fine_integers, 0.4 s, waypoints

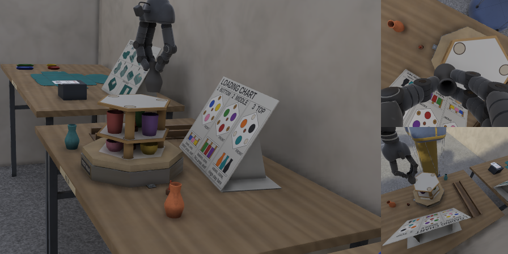R 651 -312 341, 0 0 -100, -37 93 0, 15, tips 0 -19 176, 15 19 178, -15 19 178. Base. Camera 151 -1544 507, 44 86 -25, 90 -44 7
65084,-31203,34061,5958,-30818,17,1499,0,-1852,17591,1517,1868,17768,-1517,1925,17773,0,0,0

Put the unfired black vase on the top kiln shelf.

66452,-27438,31349,5952,-30800,-59,69,0,-809,17214,1517,983,17471,-1517,1038,17476,-5,-52,-1
